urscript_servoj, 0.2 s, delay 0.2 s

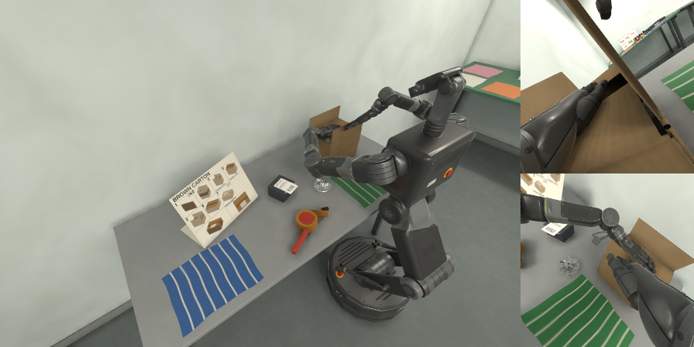R joints 68 44 -53 127 78 -91 58, 349 -89 1079, -32 17 -93, 89 40 -23, 30, tips 56 104 75, 27 144 97, 4 153 102, -18 145 98, -40 123 85. L joints 61 12 -64 55 111 -49 -67, 564 -77 925, 7 -43 -90, -13 89 -44, 30, tips 56 -103 74, 26 -143 97, 5 -153 102, -17 -145 97, -40 -121 88. Torso joints 349. Base. Camera -389 914 1876, 67 -33 -67, -50 -86 -8
servoj([1.1874, 0.7611, -0.9167, 2.2158, 1.3694, -1.5819, 1.0141]) # right
rq_move(176) # right
set_thumb([0.056, 0.104, 0.075]) # right
set_index([0.027, 0.144, 0.097]) # right
set_middle([0.004, 0.153, 0.102]) # right
set_ring([-0.018, 0.145, 0.098]) # right
set_little([-0.040, 0.123, 0.085]) # right
servoj([1.0626, 0.2056, -1.1086, 0.9612, 1.9340, -0.8576, -1.1776]) # left
rq_move(175) # left
set_thumb([0.056, -0.103, 0.074]) # left
set_index([0.026, -0.143, 0.097]) # left
set_middle([0.005, -0.153, 0.102]) # left
set_ring([-0.017, -0.145, 0.097]) # left
set_little([-0.040, -0.121, 0.088]) # left
set_torso([0.349])
set_base([0.000, 0.000, 0.0000])

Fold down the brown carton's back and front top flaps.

servoj([1.1900, 0.7492, -0.9237, 2.1780, 1.3475, -1.5716, 0.9806]) # right
set_thumb([0.056, 0.103, 0.075]) # right
set_index([0.027, 0.143, 0.098]) # right
set_ring([-0.018, 0.145, 0.097]) # right
servoj([1.0556, 0.2025, -1.1019, 0.9532, 1.9413, -0.8598, -1.1917]) # left
set_thumb([0.059, -0.102, 0.074]) # left
set_middle([0.004, -0.152, 0.104]) # left
set_ring([-0.018, -0.144, 0.098]) # left
set_little([-0.040, -0.123, 0.085]) # left
set_base([0.000, 0.000, 0.0001])
